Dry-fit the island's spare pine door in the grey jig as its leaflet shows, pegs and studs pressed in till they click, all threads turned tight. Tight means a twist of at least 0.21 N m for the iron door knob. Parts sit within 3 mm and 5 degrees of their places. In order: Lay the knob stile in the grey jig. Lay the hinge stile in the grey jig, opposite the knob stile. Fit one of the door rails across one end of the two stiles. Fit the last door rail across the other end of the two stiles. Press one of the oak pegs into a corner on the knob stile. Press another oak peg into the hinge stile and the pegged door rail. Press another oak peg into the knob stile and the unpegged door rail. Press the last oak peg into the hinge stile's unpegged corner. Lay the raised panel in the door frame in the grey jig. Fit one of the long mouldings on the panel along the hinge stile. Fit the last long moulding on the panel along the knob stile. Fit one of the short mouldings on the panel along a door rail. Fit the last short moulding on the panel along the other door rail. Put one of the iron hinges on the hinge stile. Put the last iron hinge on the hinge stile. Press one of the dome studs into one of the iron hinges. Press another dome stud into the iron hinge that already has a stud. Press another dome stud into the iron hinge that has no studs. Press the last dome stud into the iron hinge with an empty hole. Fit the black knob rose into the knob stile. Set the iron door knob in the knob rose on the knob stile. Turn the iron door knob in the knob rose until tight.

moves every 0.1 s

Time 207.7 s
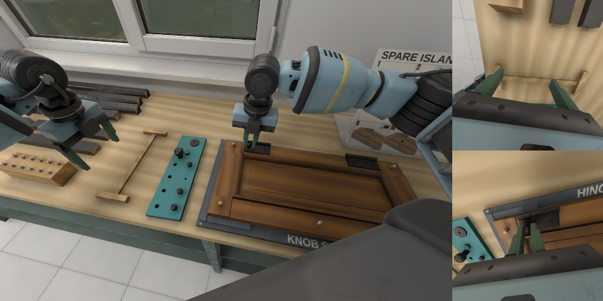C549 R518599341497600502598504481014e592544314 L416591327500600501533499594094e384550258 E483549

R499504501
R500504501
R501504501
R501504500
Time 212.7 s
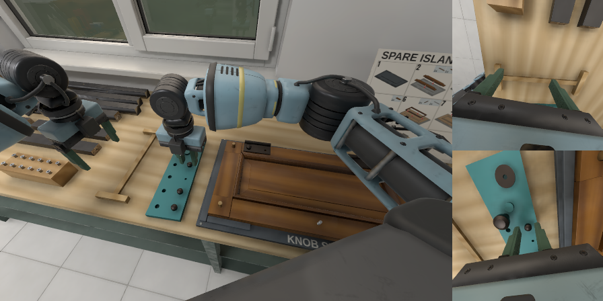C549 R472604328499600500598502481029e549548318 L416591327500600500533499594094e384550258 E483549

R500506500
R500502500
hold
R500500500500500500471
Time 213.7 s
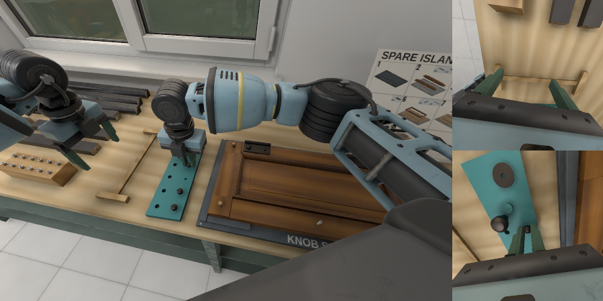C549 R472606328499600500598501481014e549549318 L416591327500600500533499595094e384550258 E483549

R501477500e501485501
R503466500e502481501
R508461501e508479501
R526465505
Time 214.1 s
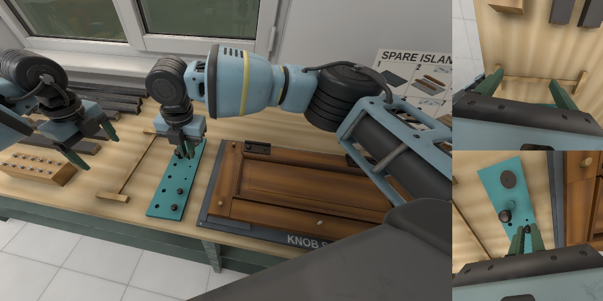C549 R473595328498600501598502481014e551541318 L416591327500600501533499594094e384550258 E483549

R545473509
R557485511
R561493511
R562498512e558498494
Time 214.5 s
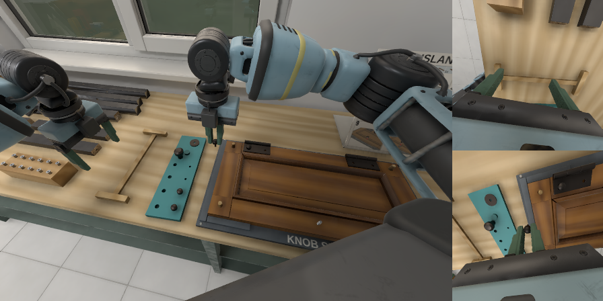C549 R495585333498600501598502481014e572539319 L416591327500600500533499594094e384550258 E483549

R561501512
R557504511
R552508510
R543513508
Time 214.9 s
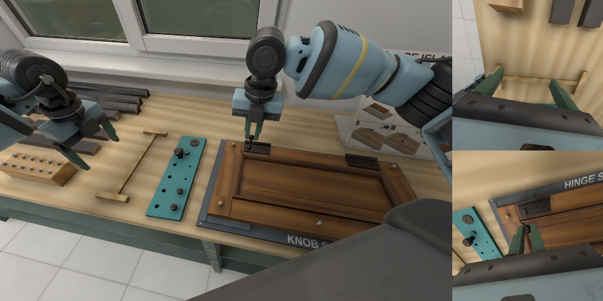C549 R520586337498600501598502481014e594540313 L416591327500600501533499594094e384550258 E483549

R533517506
R521519504500500499500
R510518503
R503511501
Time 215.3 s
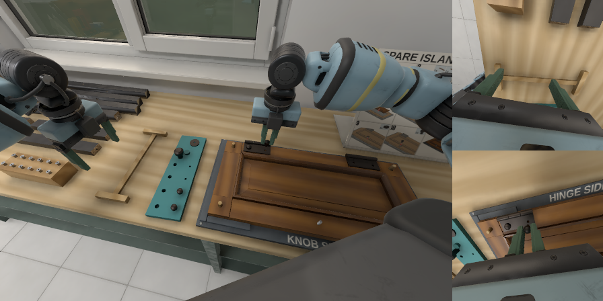C549 R530594339499600501598501481014e602544310 L416591327500600501533499594094e384550258 E483549

R501504500
hold
hold
hold
R499502500
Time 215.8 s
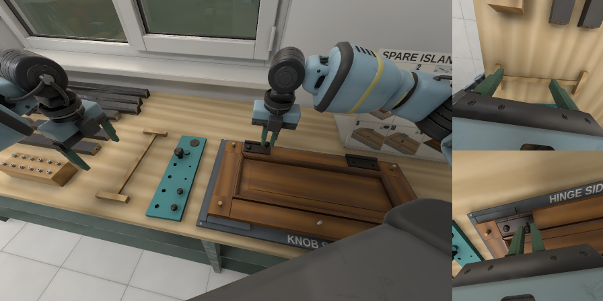C549 R531595339499600501598501481014e603544310 L416591327500600500533499595094e384550258 E483549

R499505499
R500507499e500499500
R500507500
R500506500
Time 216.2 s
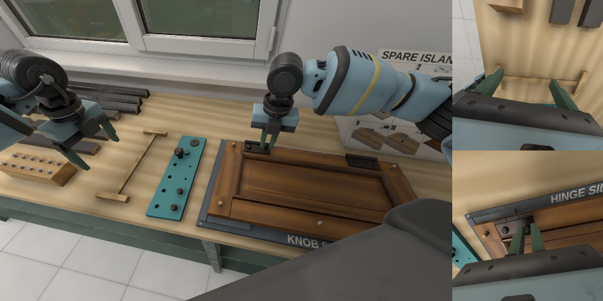C549 R530597339499600501598501481014e603544310 L416591327500600500533500595094e384550258 E483549

R500507500
R500505500
hold
hold
hold
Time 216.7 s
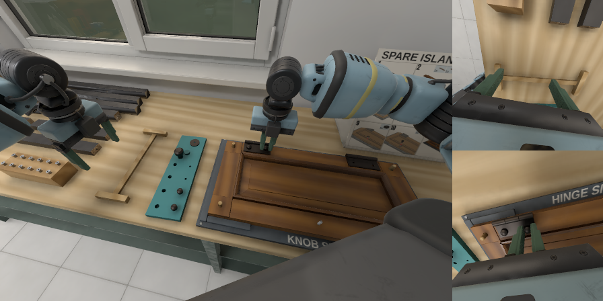C549 R530599339499600501598501481014e603545309 L416591327500600500533499594094e384550258 E483549

R500504500
R500508500
R500510500
R500509500
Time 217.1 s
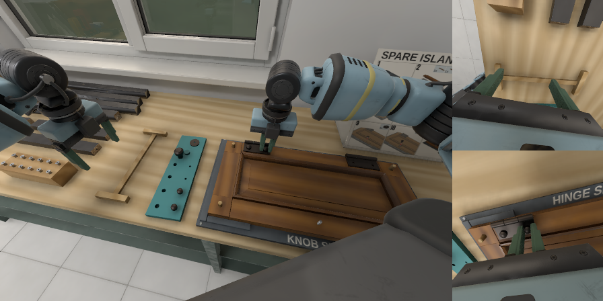C549 R530601339499600501598501481014e602546310 L416591327500600501533499594094e384550258 E483549

hold
R500509500
hold
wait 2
R499504500
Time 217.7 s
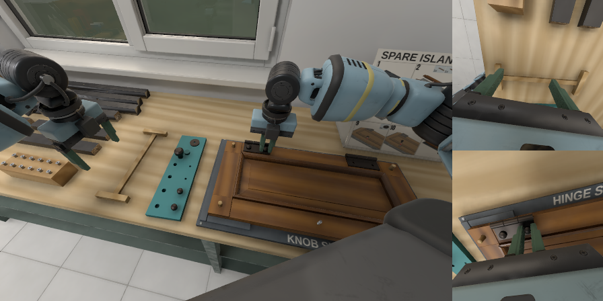C549 R530602339499600501598501481015e603546310 L416591327500600501533499594094e384550258 E483549

R499501500500500500510
R499500500
R500500500
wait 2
R500500500
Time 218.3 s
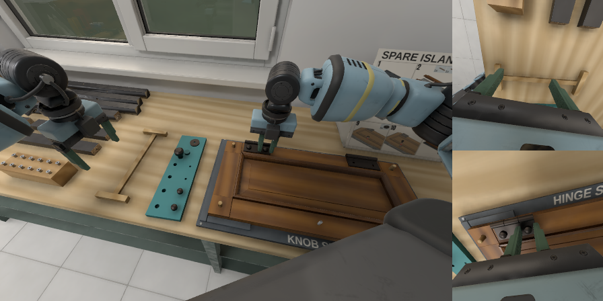C549 R530602339499600501598501481025e603546309 L416591327500600501533499594094e384550258 E483549

hold
hold
R495489497500498500500
R488479493500496500504
R471481485499490500500
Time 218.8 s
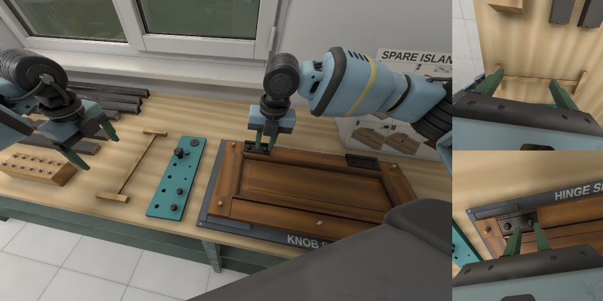C549 R527596337499600501599501485029e601545310 L416591327500600501533499594094e384550258 E483549

R456490476499484500500e467494514
R446496471500480500500e456495516
R442499469500479500500e449498515
R441502468500479500500e445501512
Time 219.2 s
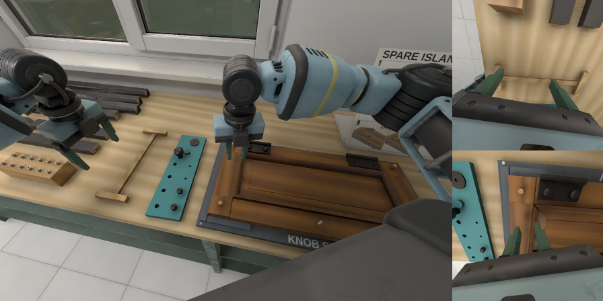C549 R503594324499600500599501515029e584543317 L416590327500600500533500595094e384550258 E483549

R441503468500479500500e444501508
R444505469500479500500e446502504
R447505471500481501500e448503500
R454506475500484501500e454503497
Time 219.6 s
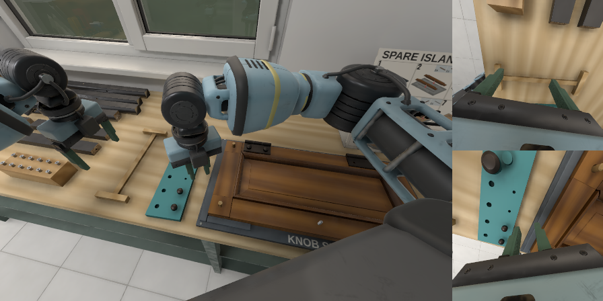C549 R482596313499600500592501540029e560544319 L416590327500600500533500594094e384550258 E483549

R462507479500486501500e461503495
R472508485500489500500
R481509490500493500500
R490507495
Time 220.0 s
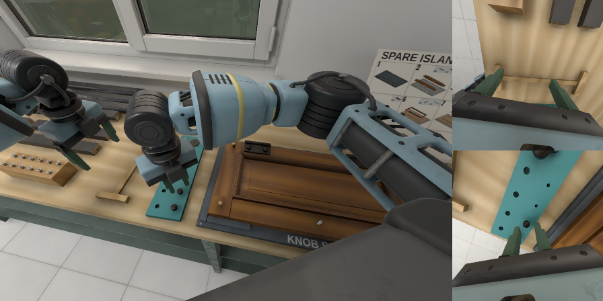C549 R469600306499600500583501555029e546546317 L416591327500600500533500595094e384550258 E483549

R497502498500499501500
hold
hold
hold
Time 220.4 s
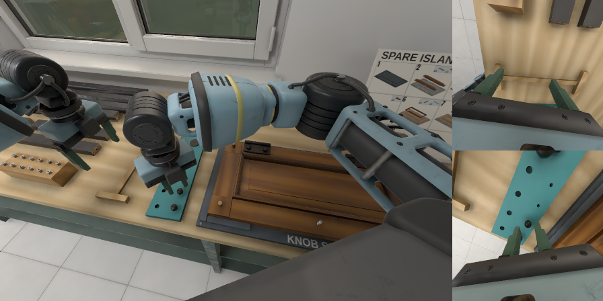C549 R468600305499600500583501556029e545546317 L416591327500600500533500594094e384550258 E483549

R501506500
R501512500
R501513500
R500510500
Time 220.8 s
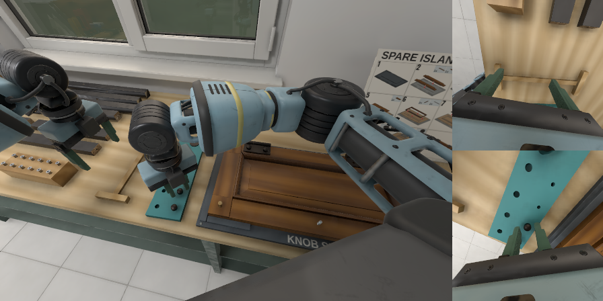C549 R469605305499600500583501556029e546548317 L416591327500600500533499594094e384550258 E483549

R500506500
hold
hold
R500500500500500500472
hold
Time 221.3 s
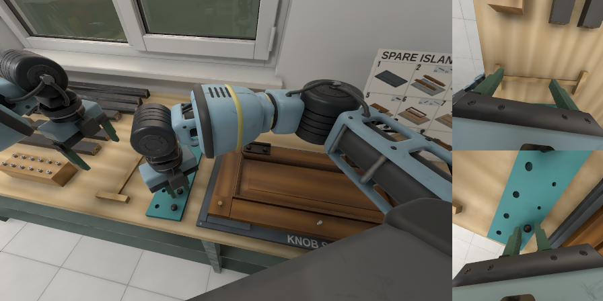C549 R468606305499600500583501556020e546549317 L416591327500600501533499595094e384550258 E483549

hold
hold
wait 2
R502488500
R506476501500501500500
